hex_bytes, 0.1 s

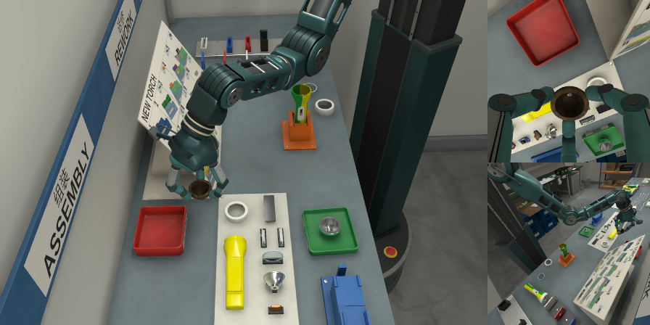R -116 716 627, 0 100 0, 84 0 54, 45, tips 0 -30 152, 28 16 152, -27 15 152. Base. Camera 878, -2 72 70, 100 3 0

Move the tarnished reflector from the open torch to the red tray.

8007FF878800800800CA7800800800800800800800800800800800800
